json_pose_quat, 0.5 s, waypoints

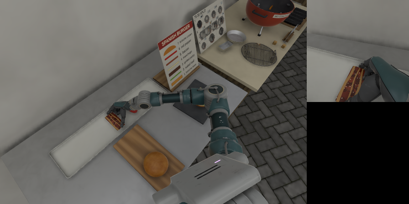R 597 -89 14, -6 57 -82, 99 11 0, 67, tips 17 -10 123, 15 102 125, 6 44 74, -10 40 66, -21 39 60. Base. Camera 127 94 878, 40 -40 -83, -66 -75 4
{"arm": {"position": [0.597, -0.089, 0.014], "rotation": [0.224, -0.635, -0.712, -0.201], "gripper": 0.067, "thumb": [0.017, -0.010, 0.123], "index": [0.015, 0.102, 0.125], "middle": [0.006, 0.044, 0.074], "ring": [-0.010, 0.040, 0.066], "little": [-0.021, 0.039, 0.060]}, "base": [0.000, 0.000, 0.000]}

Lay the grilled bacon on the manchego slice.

{"arm": {"position": [0.588, -0.089, 0.008], "rotation": [0.222, -0.636, -0.712, -0.200], "gripper": 0.043, "thumb": [0.014, 0.002, 0.125], "index": [0.015, 0.097, 0.125], "little": [-0.021, 0.038, 0.059]}}
